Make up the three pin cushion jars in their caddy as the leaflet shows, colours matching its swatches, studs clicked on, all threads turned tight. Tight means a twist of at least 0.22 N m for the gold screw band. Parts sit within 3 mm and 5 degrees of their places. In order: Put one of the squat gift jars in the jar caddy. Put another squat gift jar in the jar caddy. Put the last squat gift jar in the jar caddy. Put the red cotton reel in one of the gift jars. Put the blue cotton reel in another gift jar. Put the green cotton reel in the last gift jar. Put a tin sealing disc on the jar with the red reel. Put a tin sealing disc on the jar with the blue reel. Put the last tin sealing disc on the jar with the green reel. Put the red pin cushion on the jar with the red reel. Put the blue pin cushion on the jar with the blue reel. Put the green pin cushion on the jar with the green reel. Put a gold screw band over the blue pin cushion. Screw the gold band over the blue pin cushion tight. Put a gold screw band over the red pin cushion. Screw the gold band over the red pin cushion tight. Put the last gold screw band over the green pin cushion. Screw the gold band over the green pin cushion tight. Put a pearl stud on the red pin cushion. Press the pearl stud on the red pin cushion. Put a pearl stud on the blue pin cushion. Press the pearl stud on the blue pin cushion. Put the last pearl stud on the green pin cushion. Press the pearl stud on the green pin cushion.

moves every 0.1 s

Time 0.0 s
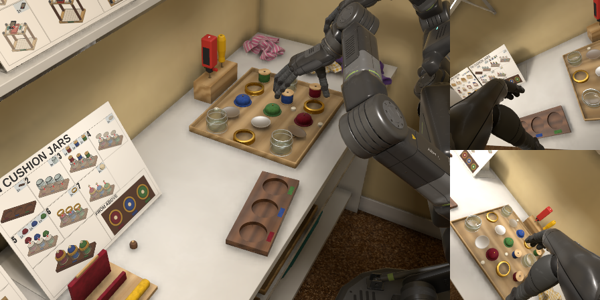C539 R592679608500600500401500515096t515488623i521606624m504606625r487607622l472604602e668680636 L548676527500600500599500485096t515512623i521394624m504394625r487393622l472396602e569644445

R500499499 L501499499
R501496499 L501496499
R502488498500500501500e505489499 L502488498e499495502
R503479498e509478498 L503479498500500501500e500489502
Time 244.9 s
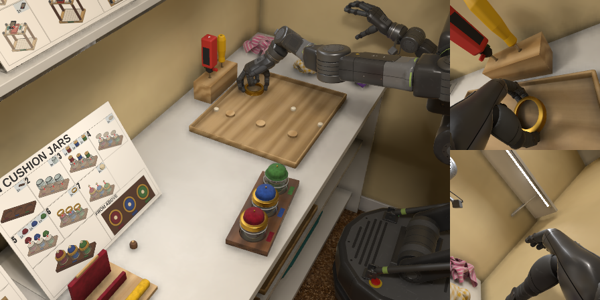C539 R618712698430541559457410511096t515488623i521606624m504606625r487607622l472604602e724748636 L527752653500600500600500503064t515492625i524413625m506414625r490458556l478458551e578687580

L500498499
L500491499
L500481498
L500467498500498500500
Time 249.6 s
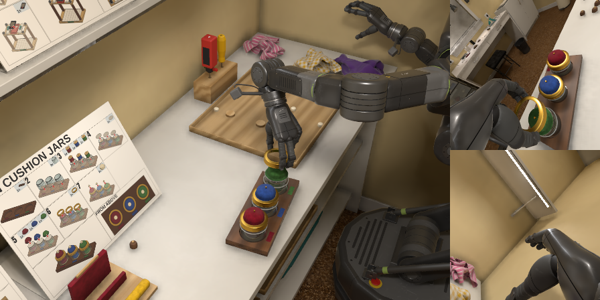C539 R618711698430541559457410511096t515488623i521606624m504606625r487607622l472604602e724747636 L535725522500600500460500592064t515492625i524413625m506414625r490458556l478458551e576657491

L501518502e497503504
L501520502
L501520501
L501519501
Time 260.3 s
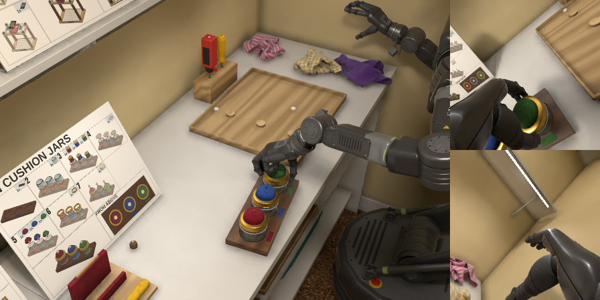C539 R618711698430541559457410511096t515488623i521606624m504606625r487607622l472604602e724748636 L535740522500600500591500459070t515496624i524411625m505412625r490459557l478458551e612675458

L500497502500468499500t500504500m501495500r500500503l500500503
L499498502500459500500t500502500i500497500m501497500r500501503l500501504
L499498502500452500500r500501507
L499498501499448500500i500501500l501503504
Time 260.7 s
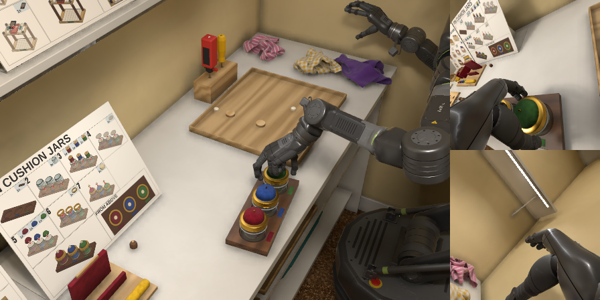C539 R618711698430541559457410511096t515488623i521606624m504606625r487607622l472604602e724748636 L536739522500600501597499523078t515499624i524407625m506407625r490460563l478460555e605674461

L499498501499445500500l501502503e454492530
L499499501499444500500r500500502l501501503
L499499501499444500500e455489540
L500500502499443499500
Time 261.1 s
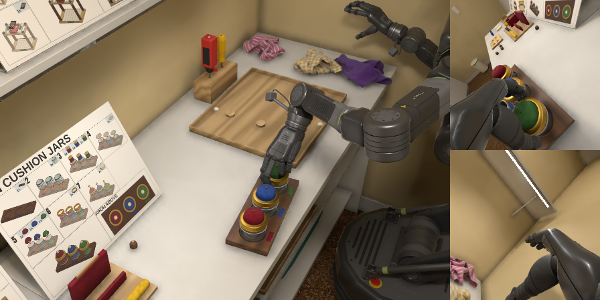C539 R618712698430541559457410511096t515488623i521606624m504606625r487607622l472604602e724748636 L535738522499600501552500585077t515499624i524407625m507409625r490460566l479461559e587670475

L500500500499444498500m499499501
L501501500500443499500t500494500i500505500m499505501l500500501
L500500501500444499500m500505500e480498528
L500499502500452499500t500494500i500505500m500505500e485493523
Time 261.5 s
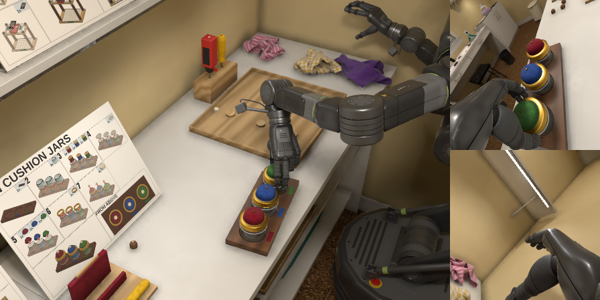C539 R618711698430541559457410511096t515488623i521606624m504606625r487607622l472604602e724748636 L535739522500600500475500597069t514496624i524412625m506412625r490460566l479461560e576670488

L500498501500473500500t500498500i500501500m500500499
Lt501493500i500503500m500503499r500500499l500500499
Lt501485500i499506500m500507499r500500497l501500497
L500499501t502478499i499510500m500510499
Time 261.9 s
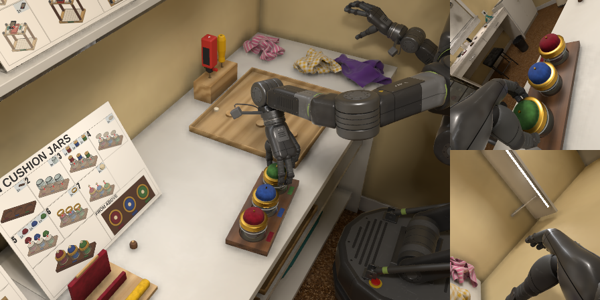C539 R618712698430541559457410511096t515488623i521606624m504606625r487607622l472604602e724747636 L536739522500600501461499592065t514494624i524414625m506414625r490460564l479461558e574668490

Lr500500497l501499497
L500500501t502471496i499515499m500514498r500500497l500500497
L500503500499502500500t503459491i498521498m499520496r500500497l500500498
L500505500500510500500t503458491m499520496r500500497l500500498
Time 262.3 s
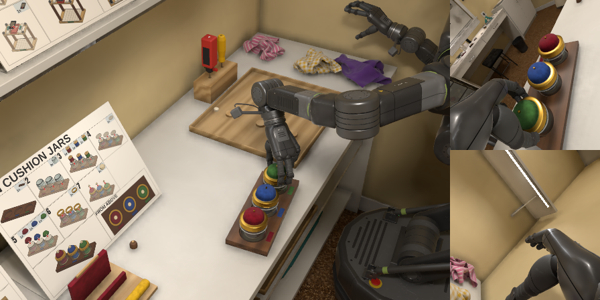C539 R618711698430541559457410511096t515488623i521606624m504606625r487607622l472604602e724747636 L535739522499600500463500593063t514492624i524414625m506414625r490460560l479461555e574668491

L500506500500526500500t504458490i498522497m500521496r500499497l500499498
L500507500500540500500l500499498
L500508500500548499500r500499498l500499498
L500509500500549499500
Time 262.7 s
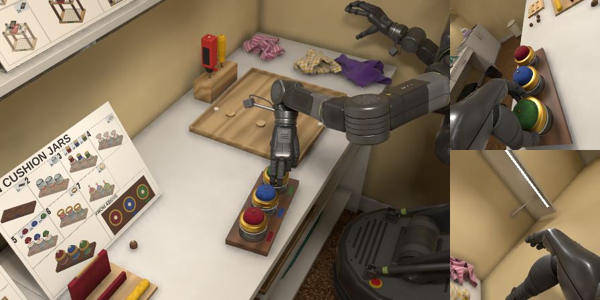C539 R618712698430541559457410511096t515488623i521606624m504606625r487607622l472604602e724747636 L536739522500600500518500598063t514492624i524415625m506414625r490459558l479460552e578668485

L500509500500549499500
L500509500500549499500i498521498r499499499l500499499
L500509500500549499500
L499510500501550499500
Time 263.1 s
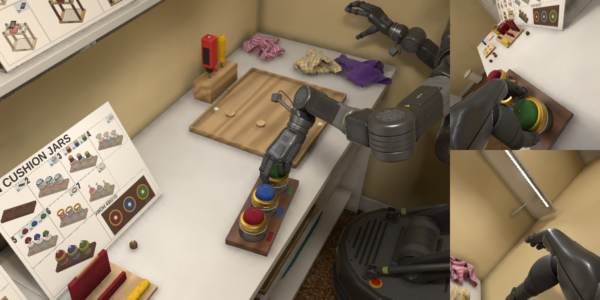C539 R618712698430541559457410511096t515488623i521606624m504606625r487607622l472604602e724747636 L535740522500600500570501571063t515492624i524415625m506415625r490458557l478459551e588670473

L500510500501548499500r500498499
L501510500500543499500
L501510500500537500500
L501510501500531499500
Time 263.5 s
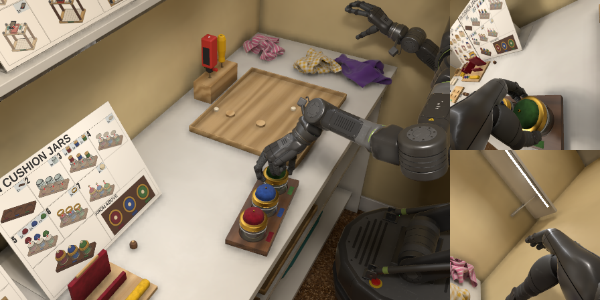C539 R618711698430541559457410511096t515488623i521606624m504606625r487607622l472604602e724747636 L535740522499600500598501519063t518492624i523414625m505415624r490457556l478459551e602673463

L501510501500525499500
L501510501500519499500
L502510501500516499500
L502510501500513499500
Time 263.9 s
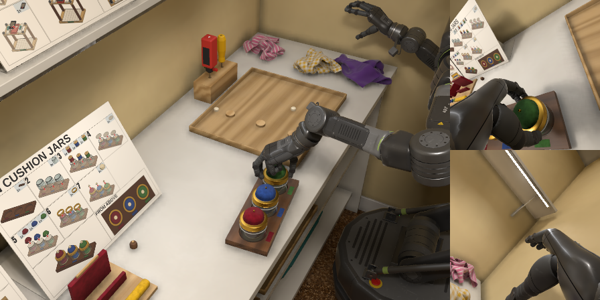C539 R618712698430541559457410511096t515488623i521606624m504606625r487607622l472604602e724748636 L535740522499600500599501490063t519492624i523414625m505415624r490457556l478459551e608674460

L502511501500512499500
L502511501500511498500
L502510501499512498500
L502510501499512499500
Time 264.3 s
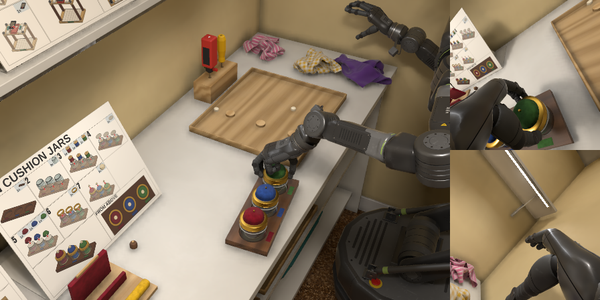C539 R618711698430541559457410511096t515488623i521606624m504606625r487607622l472604602e724748636 L535740522499600500597501475063t519492624i523414625m505415624r490457556l478459551e610674459

L502511500499511499500
L502511501500511498500
L502511501500511498500
L502510501499511498500
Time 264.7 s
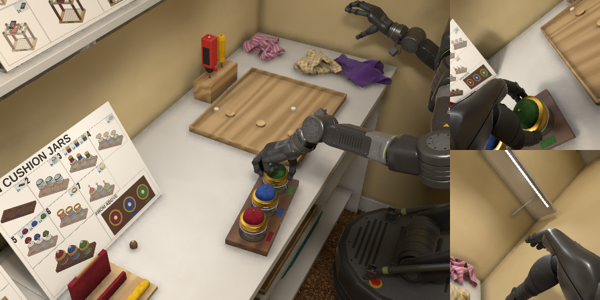C539 R618711698430541559457410511096t515488623i521606624m504606625r487607622l472604602e724748636 L535740522499600501593502463063t520492624i523414625m505416624r490457556l478459551e611674458

L502510501499510498500
L502511501
hold
hold
L502509501t499476498i500512500m501511499
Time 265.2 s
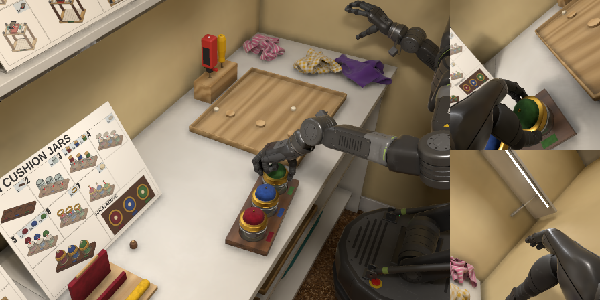C539 R618711698430541559457410511096t515488623i521606624m504606625r487607622l472604602e724748636 L535740522499600501590502457063t520493624i523415625m505416624r490457556l478459551e612674458

L502506501t500498500i500501500m500501500
L502505501t500501500i500499500m500499500
Lt500501500i500499500m500499500
L502501501t500501500i500499500m500499500
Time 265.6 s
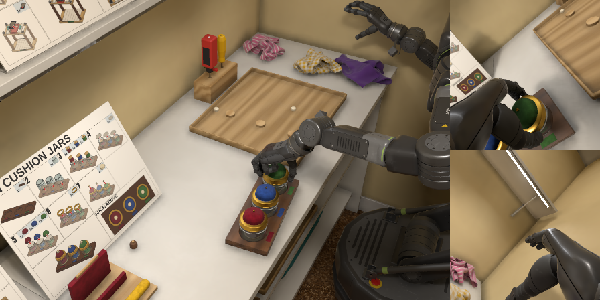C539 R618711698430541559457410511096t515488623i521606624m504606625r487607622l472604602e724748636 L535741522500600500590500457068t520495624i523412625m505413624r490457556l478459551e612674458

Lt500502500i500498500m500498500
Lt498508500i500492500m501492501r500501502l500501502
L500498501t497506500i500492500m501491501r500502506l501502505
L499498501t496502500i500496500m501495500r500501504l500501504
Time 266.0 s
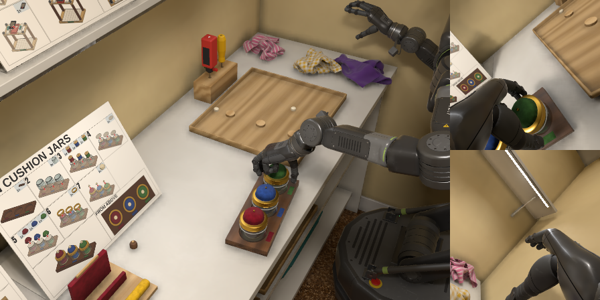C539 R618711698430541559457410511096t515488623i521606624m504606625r487607622l472604602e724747636 L536741522500600500590500456082t518501624i523404625m505405625r490458560l478460554e612674458

L499497501i500501500m501501500r500503504
L499489502i500503500r500502504l500500502
L499479503500500501500t499503500i500498500m500498500
L500466510t499509500i501492500m500491500
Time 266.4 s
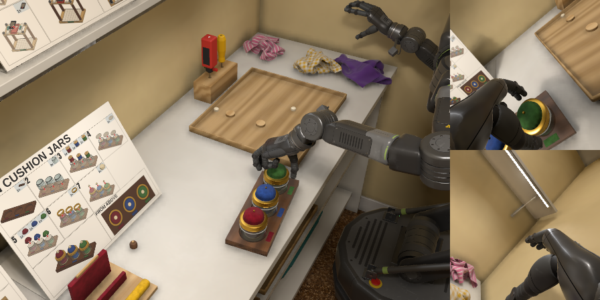C539 R618711698430541559457410511096t515488623i521606624m504606625r487607622l472604602e724747636 L536735522500600500590501456084t516503624i523404625m506405625r490460564l478460557e613674458

L502461519500500502500t499511499i500492500m500488500r500500502l500500502
L503469534501500503500i500495500
L504484546502499503500i500496499r500499501
L505494553502499503500l501500501
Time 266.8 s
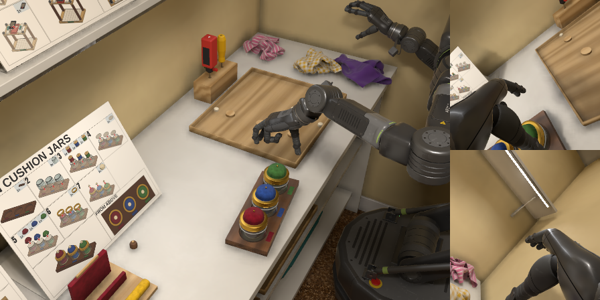C539 R618711698430541559457410511096t515488623i521606624m504606625r487607622l472604602e724747636 L537724537495600502590505457096t515512623i524395625m506394625r490460566l478460558e608673460

L506499554501499504500
L506500554502499504500
L507500554502499504500l500501501e461493529
L511500553502499504500e462493533
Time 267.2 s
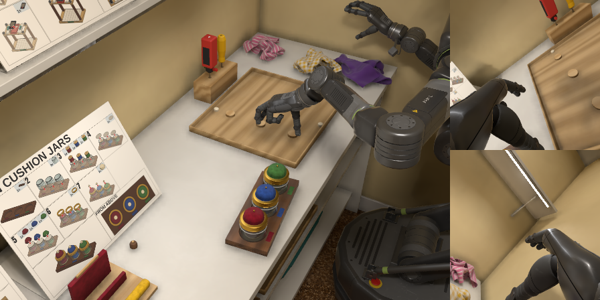C539 R618711698430541559457410511096t515488623i521606624m504606625r487607622l472604602e724747636 L539724557491599504590510458096t515512623i524394624m506394625r490460566l479461559e592670470

L517499551502499504500e465494533
L525500547502499504500e468497536
L531500544502499504500e470498537
L534500542e470498542
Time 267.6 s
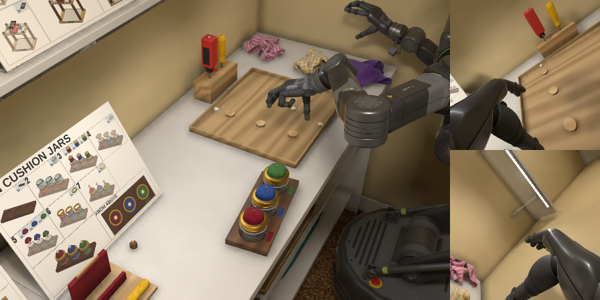C539 R618711698430541559457410511096t515488623i521606624m504606625r487607622l472604602e724747636 L548724576484599507590517460096t515512623i524394624m506394625r490460566l478461560e578668485

L536500540
L537500539
L536500539
L534511536
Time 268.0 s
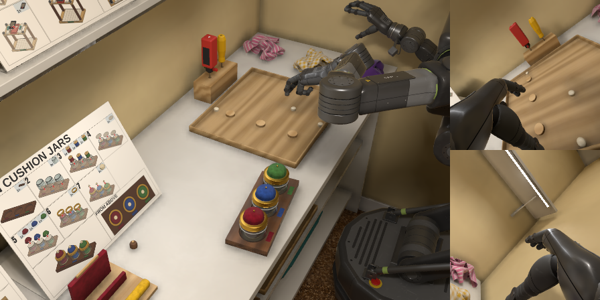C539 R618711698430541559457410511096t515488623i521606624m504606625r487607622l472604602e724748636 L565725595484598507590518460096t515512623i524394624m506394625r490460566l478461560e567668506

L530522532
L519532520
L509537509
L502531501
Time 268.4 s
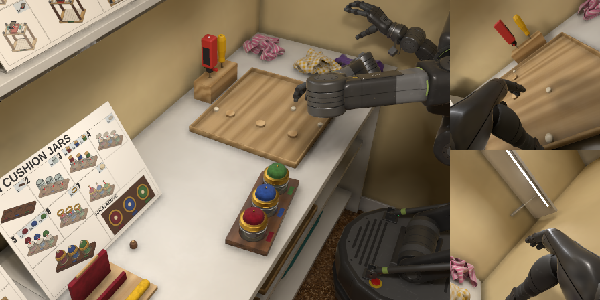C539 R618712698430541559457410511096t515488623i521606624m504606625r487607622l472604602e724748636 L572738602484598507590517461096t515512623i524394624m506394625r490460566l478461560e562676522

L501521499
L500510500
hold
hold
hold
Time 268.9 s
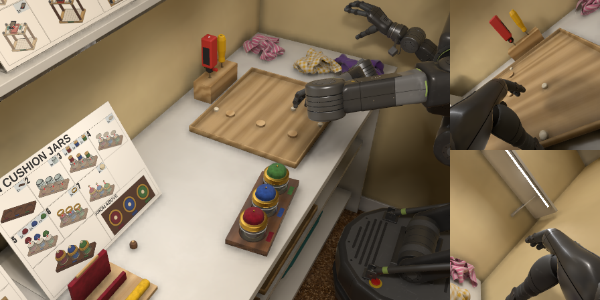C539 R618712698430541559457410511096t515488623i521606624m504606625r487607622l472604602e724748636 L572742602484598507590518460096t515512623i524394624m506394625r490460566l478461560e563680523

hold
hold
L499500499
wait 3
Lm500501500
Li497500500m499515500
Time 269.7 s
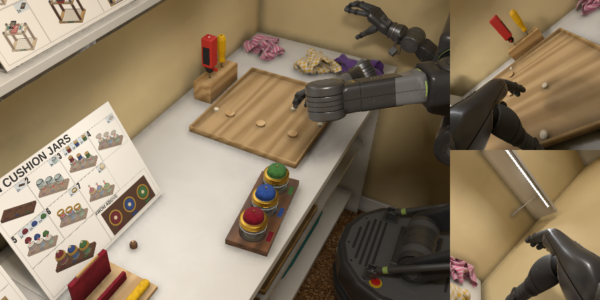C539 R618712698430541559457410511096t515488623i521606624m504606625r487607622l472604602e724748636 L572742602484598507590518460096t515512623i524394624m506395625r490460566l478461560e563680523

Li494500500m498547485
Li493500500m499554465
Li495500500m501539454
Lm501516466
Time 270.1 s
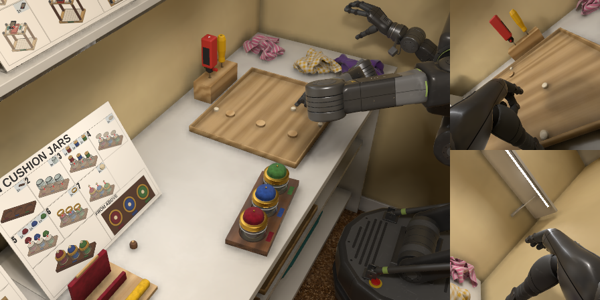C539 R618712698430541559457410511096t515488623i521606624m504606625r487607622l472604602e724748636 L572742602484598507590518460073t515512623i516395624m505454584r490460566l478461560e563680523

hold
Lm501501495
hold
hold
L498503500500499501500t500496502i499511502
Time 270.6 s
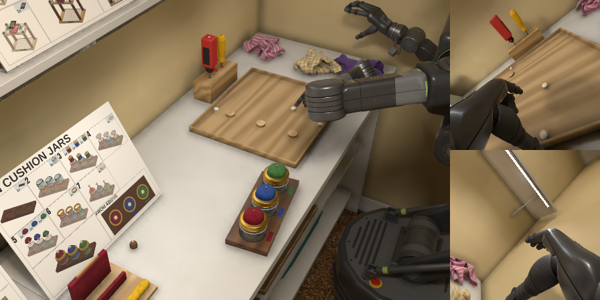C539 R618712698430541559457410511096t515488623i521606624m504606625r487607622l472604602e724748636 L572742602484598507590518460072t515512623i516394624m506456574r490460566l478461560e563680523

L496507501t500490502i499516501
L496509502500500501500t500487501i499512500
L496508502t500488501i500504500
L497507501t500494499i500501499
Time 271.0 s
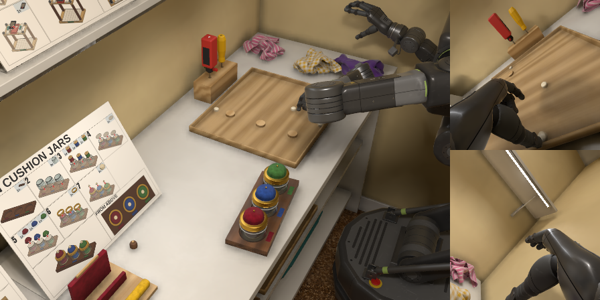C539 R618712698430541559457410511096t515488623i521606624m504606625r487607622l472604602e724748636 L571745602483598507590519461050t515498626i515409625m506456574r490460566l478461560e563682523

L498506501t500500498
L499505501t500499498
L499505500t500498500i500504500
L499504500t499500499i501500500
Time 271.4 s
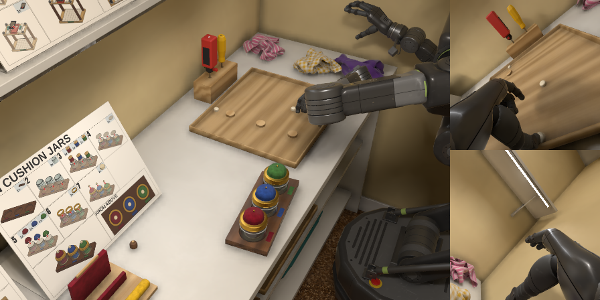C539 R618712698430541559457410511096t515488623i521606624m504606625r487607622l472604602e724748636 L570748603483598507590519461046t515495624i515411624m506456574r490460566l478461560e563683523

L499503500t498501499i500499500
L498502501t497501499
L496502501
L492502503t499501500
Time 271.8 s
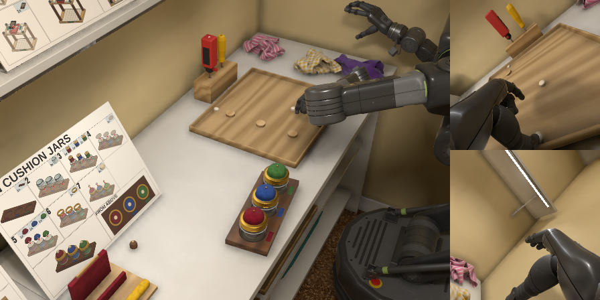C539 R618712698430541559457410511096t515488623i521606624m504606625r487607622l472604602e724748636 L570748603483598507590519461047t514496623i515411624m506456574r490460566l478461560e563683523

L488503504
L485504506
L483504506
L481504507t501498500
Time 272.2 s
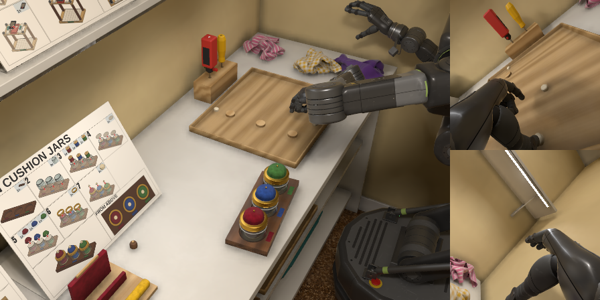C539 R618711698430541559457410511096t515488623i521606624m504606625r487607622l472604602e724748636 L565748605483598507590518461049t513497623i515411624m506456574r490460566l478461560e563682523

L481504507e500497502
L484504506t502498500
L488503504t501498500
L494499502
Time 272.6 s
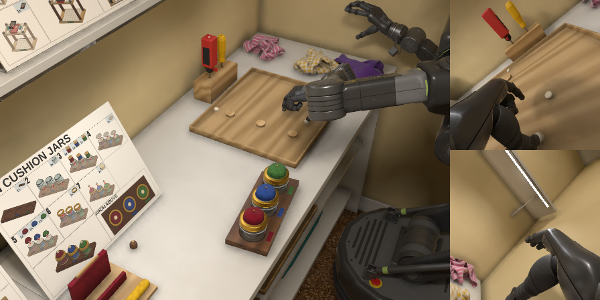C539 R618712698430541559457410511096t515488623i521606624m504606625r487607622l472604602e724748636 L559748608484598507590517461048t513496623i515411624m506456574r490460566l478461560e563681524

L498495500t499498500
hold
L501496500t501500500
Lt502501500
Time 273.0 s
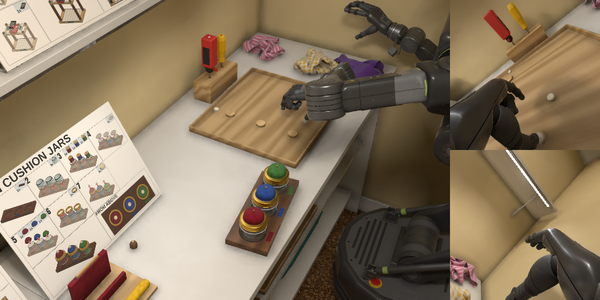C539 R618712698430541559457410511096t515488623i521606624m504606625r487607622l472604602e724748636 L558747608483598507590519461046t513495623i515411624m506456574r490460566l478461560e563680524

L500499500
L500498500
L502493499
L505487497500499499500
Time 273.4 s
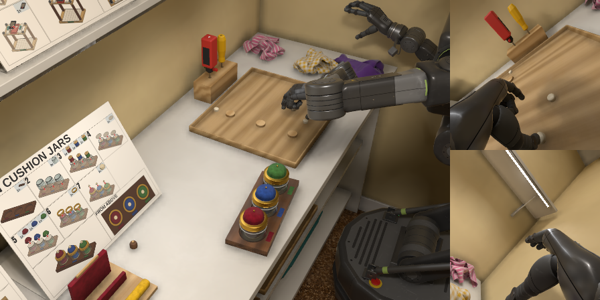C539 R618712698430541559457410511096t515488623i521606624m504606625r487607622l472604602e724748636 L559746608482598507590519461047t515496623i515411624m506456574r490460566l478461560e563680524

L510489494498496495500
L514494491497492491500t500499499i500503496
L515501492497492489500t500495493i500509487
L512506494497493490500t501489484i501511484
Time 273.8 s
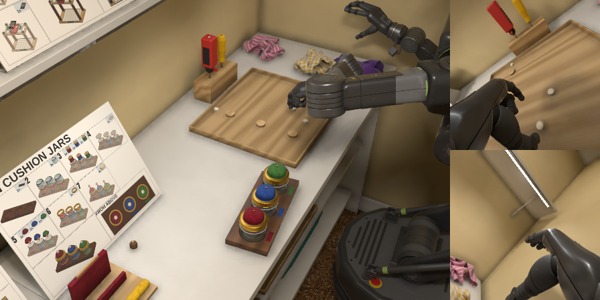C539 R618712698430541559457410511096t515488623i521606624m504606625r487607622l472604602e724748636 L564744604492600503594508468042t515493621i515416619m506456574r490460566l478461560e562678524

L506509497497495493500t501489486i501510489
L502508499498497496500t501489491i502510496
L501505499499498498500t501492498i501503499
Lt500495498i501507498m500500499r500500499l500500499
